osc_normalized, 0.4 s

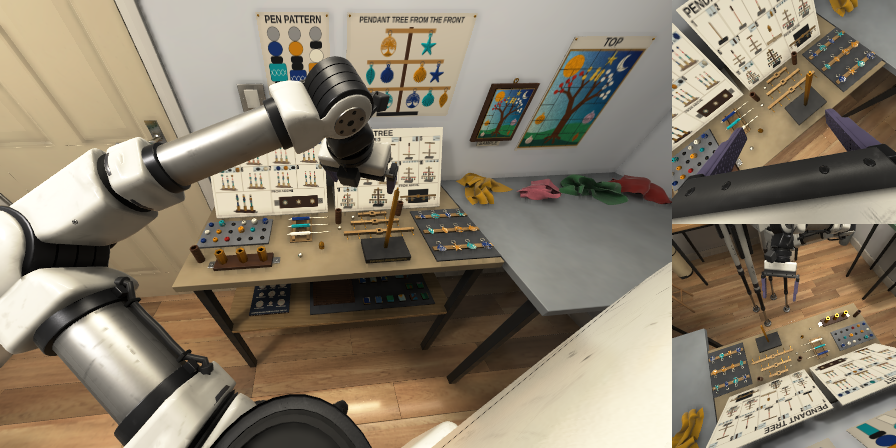R 592 -265 303, 40 -45 -80, -75 -66 0, 110. Base. Camera 246 -37 543, 68 -33 -66, -44 -90 0

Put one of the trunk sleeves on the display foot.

[0.175, 0.128, 0.055, -0.089, -0.101, 0.451, -1.00, 0.000, 0.000, 0.000]
